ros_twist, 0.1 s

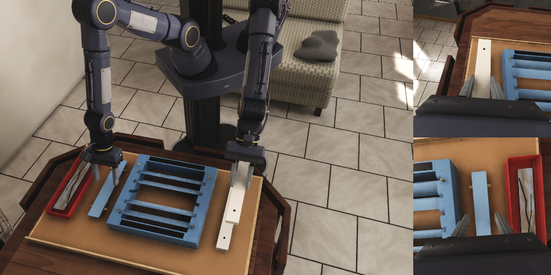R 266 -612 816, 22 -22 -95, -70 -71 0, 58. L 556 -281 897, 47 -46 -75, -70 -71 0, 35. Base. Camera 1010 -652 1749, -58 33 -74, 51 86 -2

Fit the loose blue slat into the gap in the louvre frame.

right_twist: {linear: {x: -0.005, y: -0.006, z: -0.078}, angular: {x: 0.00, y: 0.00, z: 0.00}}
right_gripper: {position: 0.058}
left_twist: {linear: {x: 0.000, y: 0.000, z: 0.000}, angular: {x: 0.00, y: 0.00, z: 0.00}}
left_gripper: {position: 0.025}
cmd_vel: {linear: {x: 0.000, y: 0.000}, angular: {z: 0.00}}
